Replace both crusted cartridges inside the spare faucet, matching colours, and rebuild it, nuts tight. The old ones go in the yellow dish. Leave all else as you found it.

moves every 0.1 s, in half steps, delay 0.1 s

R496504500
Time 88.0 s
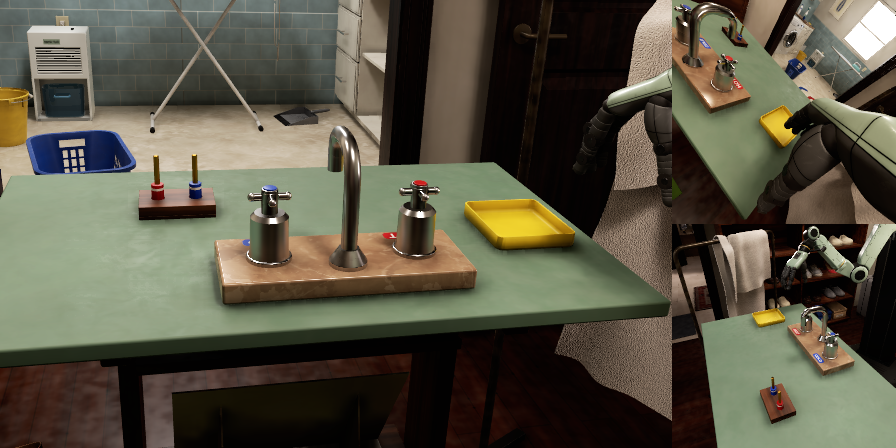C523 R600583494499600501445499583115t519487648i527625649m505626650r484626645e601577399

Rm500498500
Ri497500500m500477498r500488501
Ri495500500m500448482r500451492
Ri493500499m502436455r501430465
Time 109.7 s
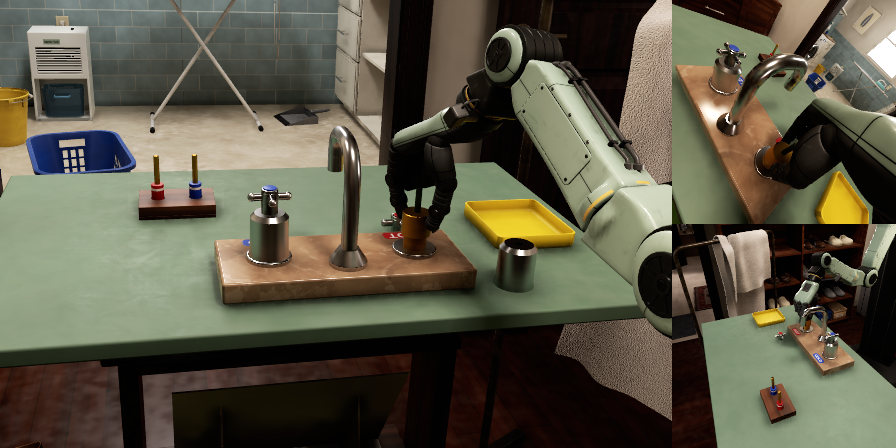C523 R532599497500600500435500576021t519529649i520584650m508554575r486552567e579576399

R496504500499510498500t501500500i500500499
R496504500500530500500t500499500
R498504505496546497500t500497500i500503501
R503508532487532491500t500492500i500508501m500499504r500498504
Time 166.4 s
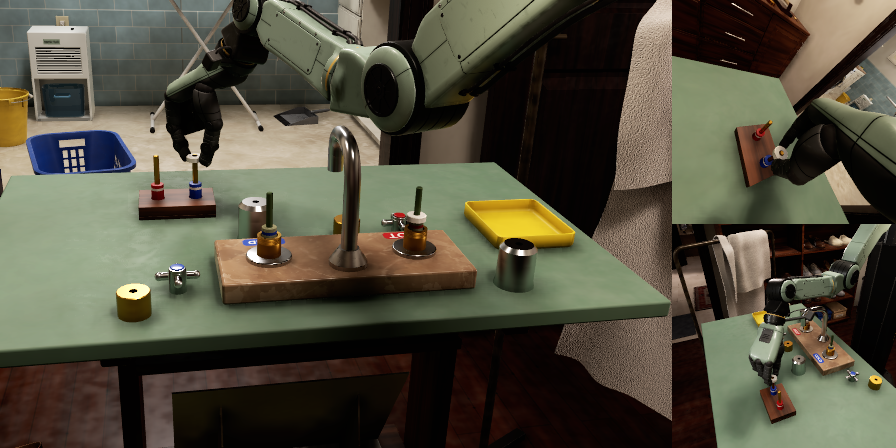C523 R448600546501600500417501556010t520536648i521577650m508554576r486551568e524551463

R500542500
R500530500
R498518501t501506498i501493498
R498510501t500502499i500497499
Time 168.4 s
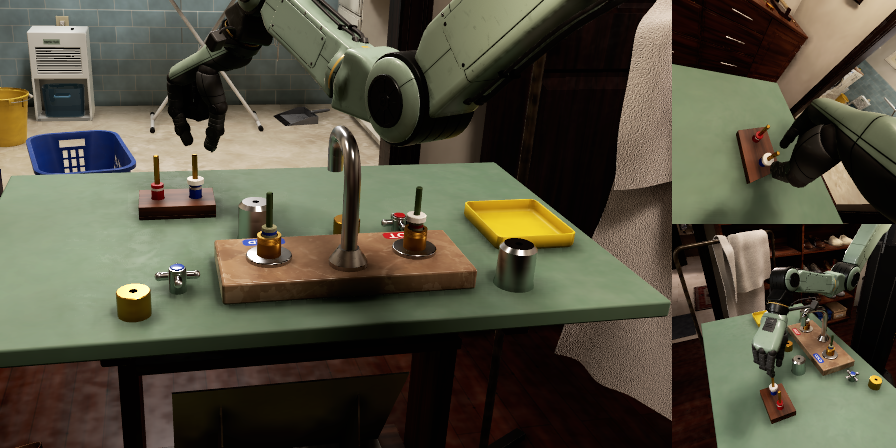C523 R451589540501600500417500556013t520533648i521578650m508553590r487548580e527556459

R544490422t500501500i500497499m500500499
R548494416t500499500i499500500
R550494411t500499500i500499500
R551492408t500503499i500496499r500500499
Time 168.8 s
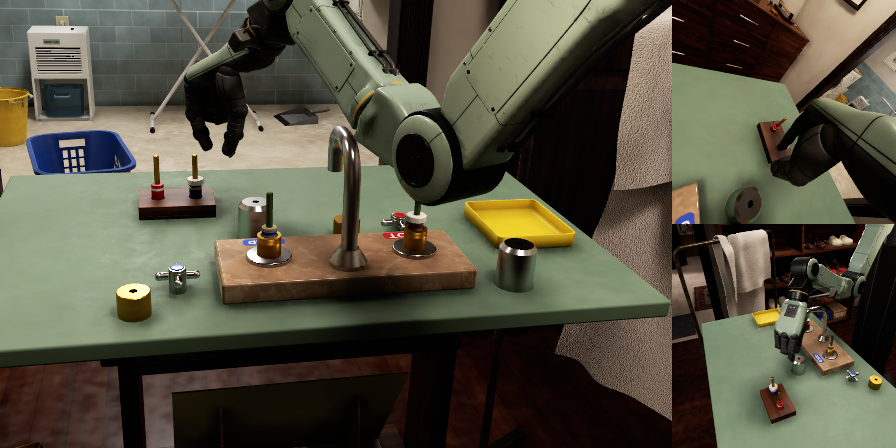C523 R462586522500600501417500556012t520534648i521576650m508553589r487548580e535568446

R551492405t500508499i501492498m500500496r500500496
R551494405t500502500i500502500m500500501r500501500
R552494407r500500501
R552492407
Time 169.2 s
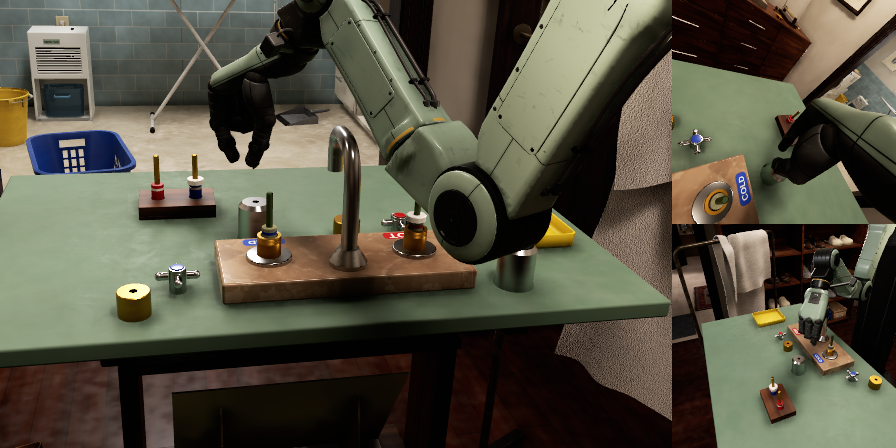C523 R474583501500600501417499556007t520537648i521575650m508552589r487549579e545577431

R552492407
R542496421
R520500459
hold
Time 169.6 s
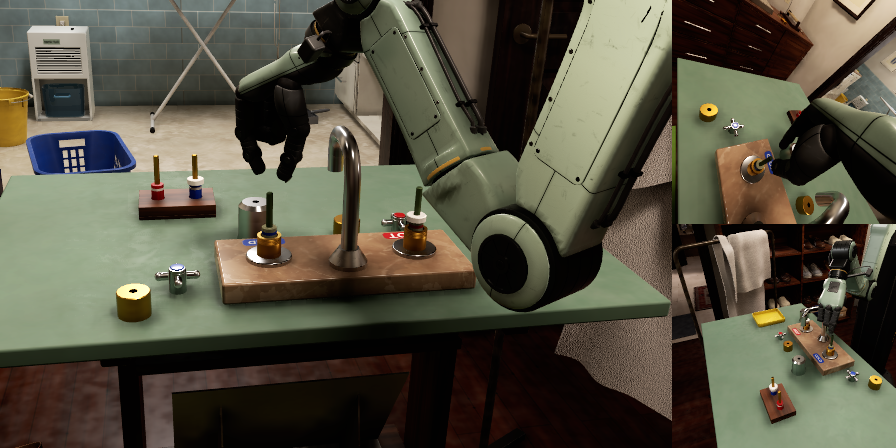C523 R484580485500600501417499556009t520536648i521577650m508553590r487548579e552581421

R492508502
hold
hold
hold
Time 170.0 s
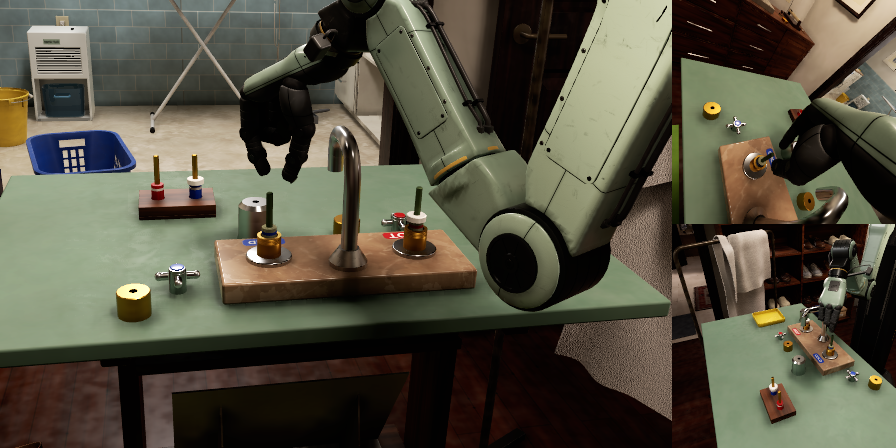C523 R484581485500600500417500556009t520536648i521577650m508553590r487548579e551580421

R485508501
R480510501
R479510499
R482508500
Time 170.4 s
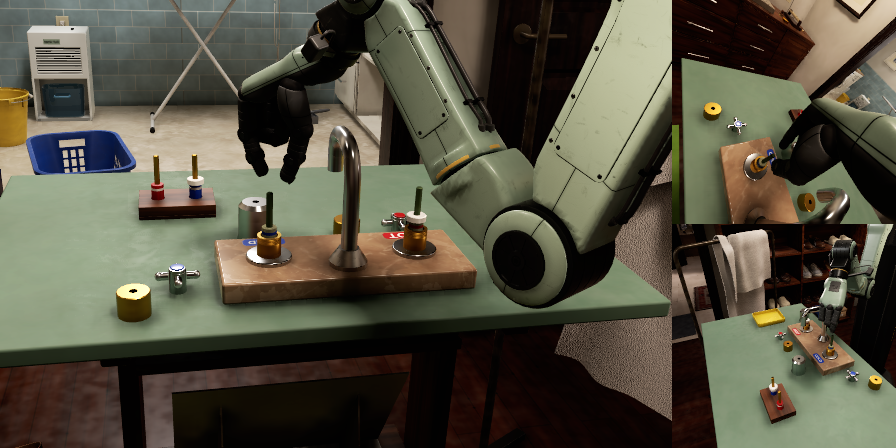C523 R483581485501600500417501556009t520536648i521577650m508553590r487548579e549580422

hold
hold
hold
hold
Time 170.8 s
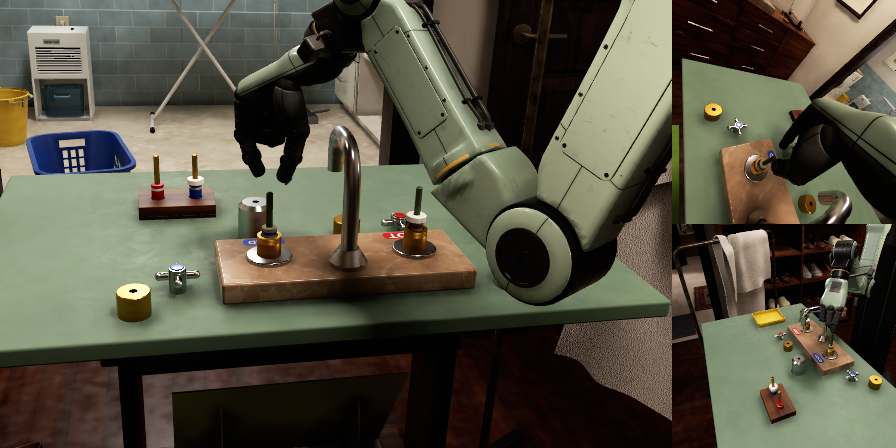C523 R483581485501600500417501556009t520536648i521577650m508553590r487548579e548580422

hold
hold
hold
hold
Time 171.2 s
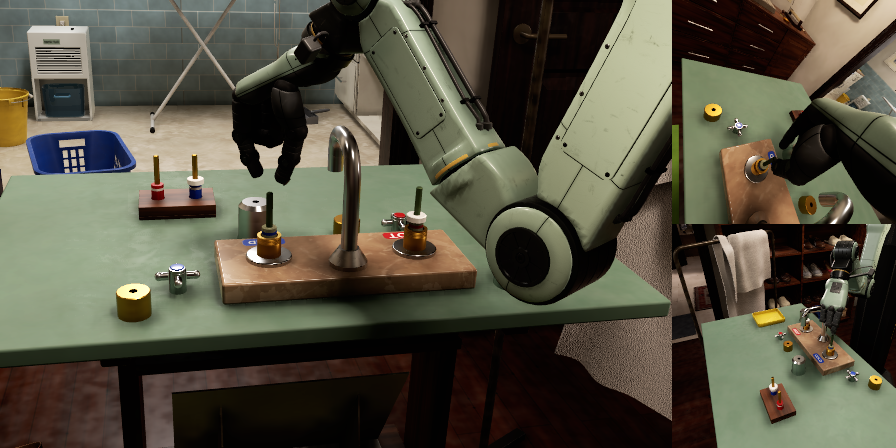C523 R482581484501600500417501556009t520536648i521577650m508553590r487548579e547580422

R497528508
R501550511t500501500i500499500
R503556510t500500501i499500500
R501550506t500504499i500497499m500500498r500500499
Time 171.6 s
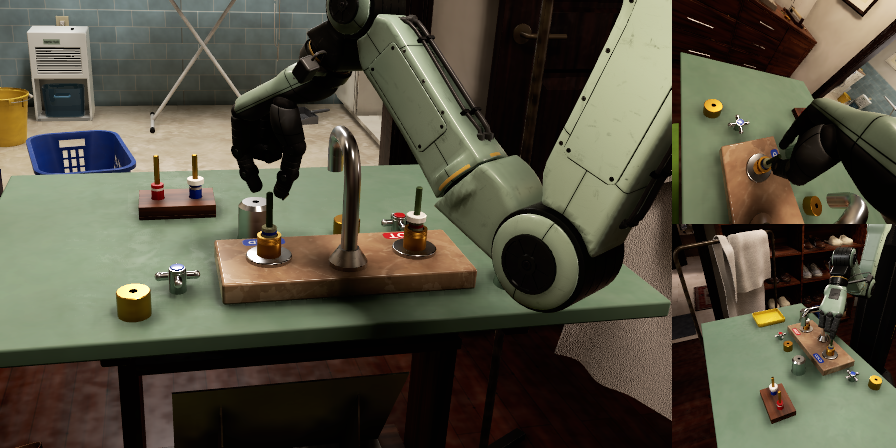C523 R482589485501600500417501556009t520536648i521576650m508553590r487548579e551581419

R500534504t500501500i499500500m500500499r500500501
R501518502t500503500i500497500
R501508502t500502501i500498501m500500501r500500501
Rt500503500i501496500
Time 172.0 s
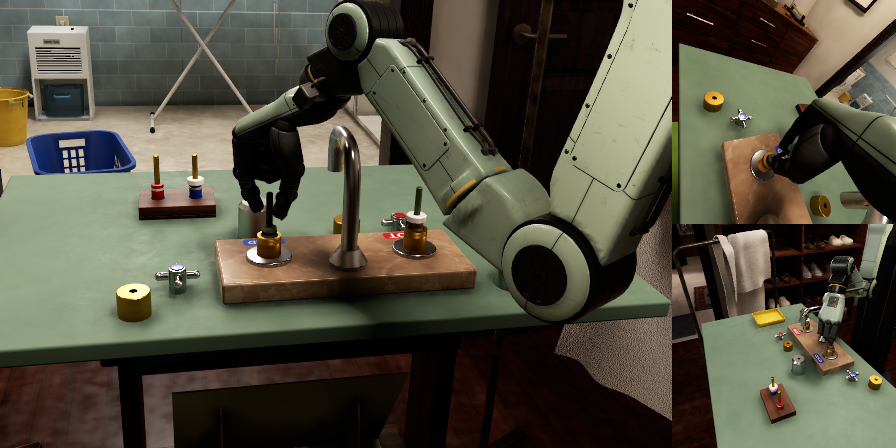C523 R482594486501600500417501556005t520539649i521574650m508553589r487548580e553582417

Rt500504500i501496500
Rt500505500i501495500
Ri500496500
Rt500504500i500496500
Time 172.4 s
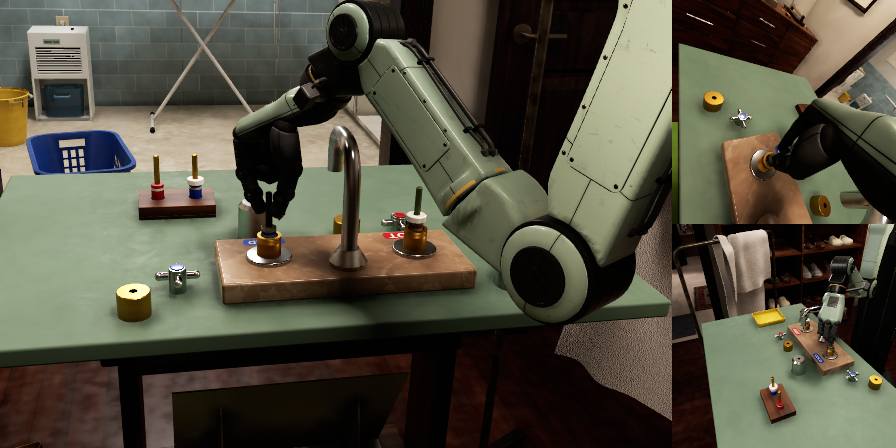C523 R482594486501600500417501556000t520544649i522569650m508553590r487548580e554582417

Rt500501499i500499499
Rt500505498i501495498m500500498r500500498
Rt500509497i501492497m500499496r500500496
Rt501510497i502491497
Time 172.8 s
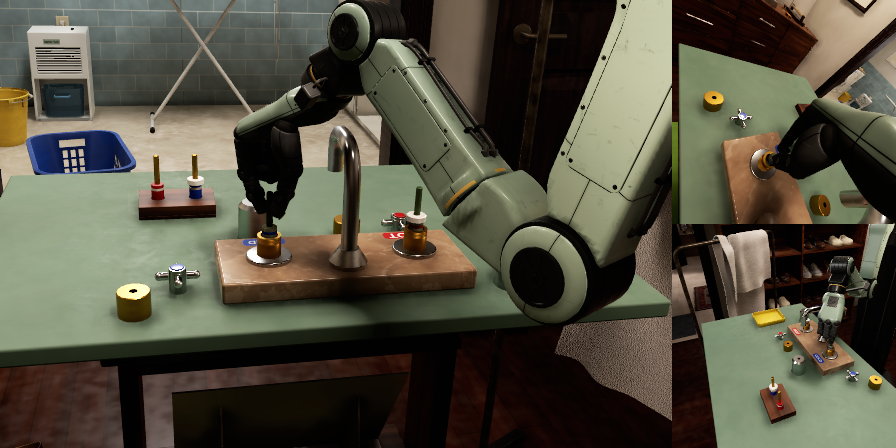C523 R482594486501600500417501556000t519545648i522568650m508553588r487548578e554582417

R499504503i501491497m500500496r500500496
R502502504m500500496r500500497
R502502504m500500496r500500497
R502502504m500500496r500501497
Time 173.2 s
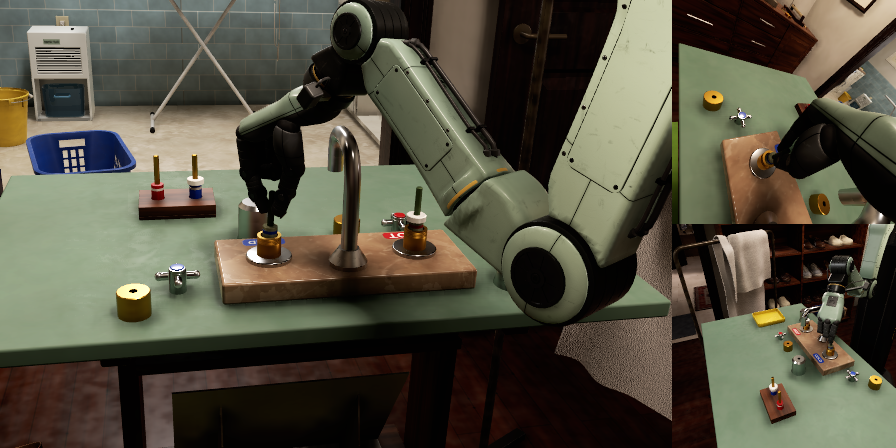C523 R483594486501600500417501556000t520545648i522568650m508552583r487548574e554582417

hold
Rm500500496r500501497
hold
R501496502m500500497r500501497
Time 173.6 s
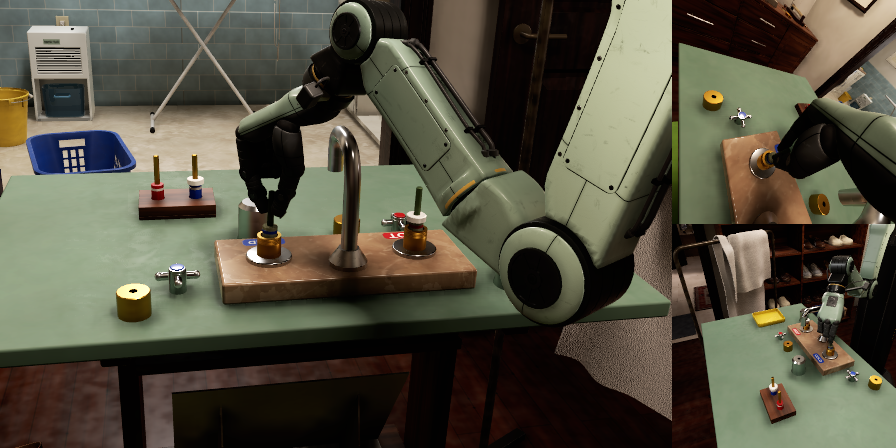C523 R483594486501600500417501556000t520545648i522568650m508552578r487549570e555582417

R501472502
R502446504m500501498r500501498
R503434510
R505434520
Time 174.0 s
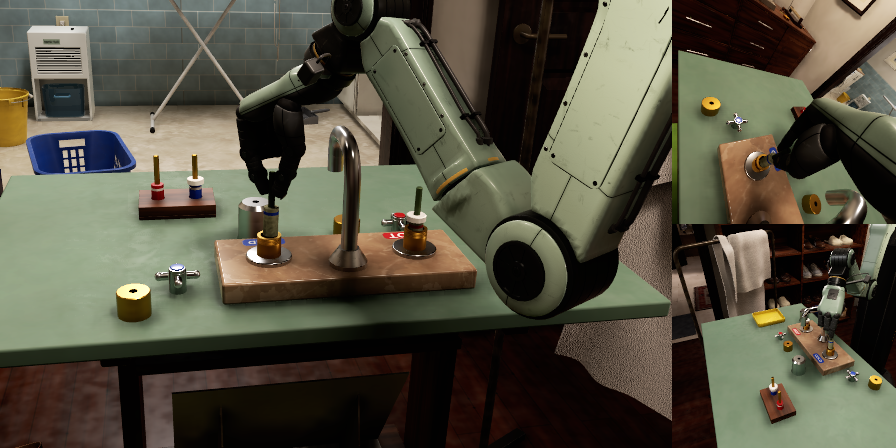C523 R483583487501600500417500556000t520545648i522568650m508553576r486551568e551581421

R510444542
R515460566
R518482582500502500500
R523500591500504500500
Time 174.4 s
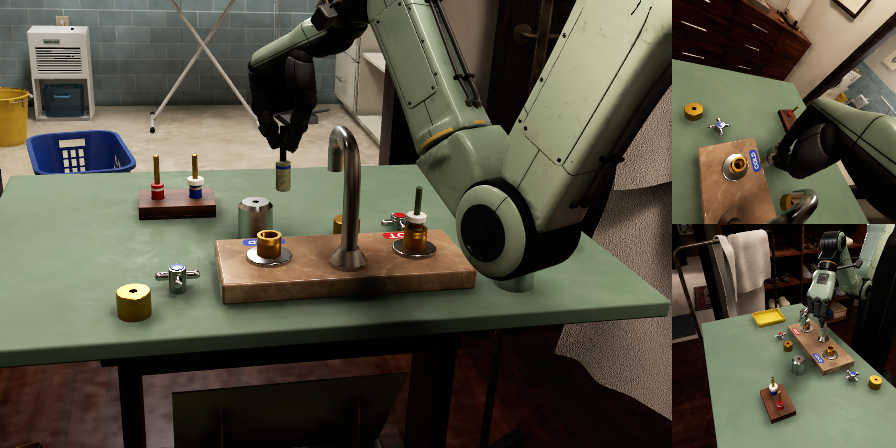C523 R487574500501600500417501556000t520545648i522568650m508553576r486551568e547576434

R535512590
R553518581500502500500
R570522566502504499500
R582524549502504499500
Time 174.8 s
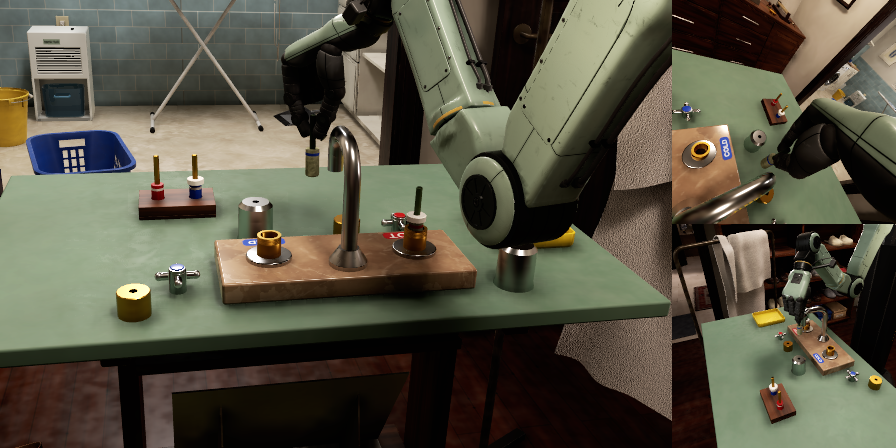C523 R499576518501600500419501558000t519545648i522568650m508553576r486551568e550574442

R590524534500504500500
R594524523500504500500
R595524516501504497500
R592524510501504497500
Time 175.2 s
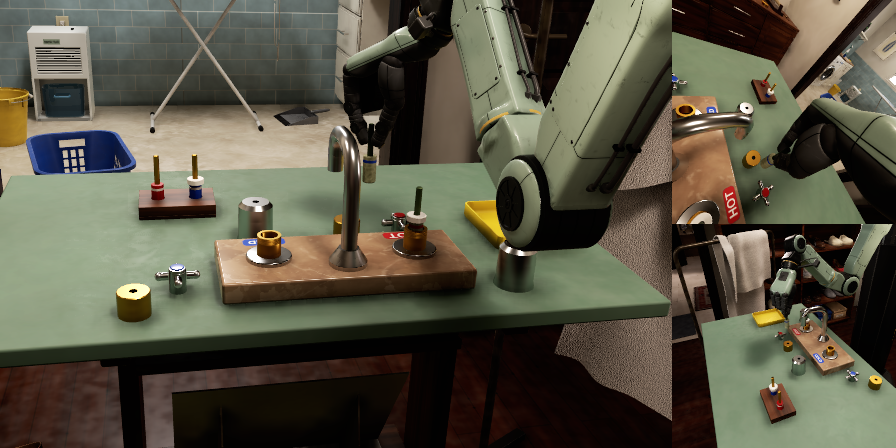C523 R522581524500600500420500560000t519545648i522568650m508553576r486551568e559576441

R589524505501504497500
R588522501501504497500
R585524500499504498500
R580524499499504498500
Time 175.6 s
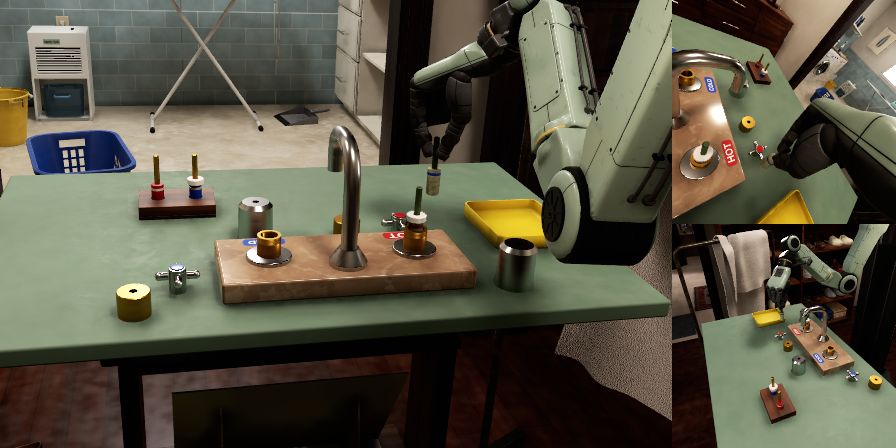C523 R546585524499600500422499563000t519545648i522568650m508553576r486551568e566578437

R577524498500504496500
R581524498
R591522500498504496500
R594520500
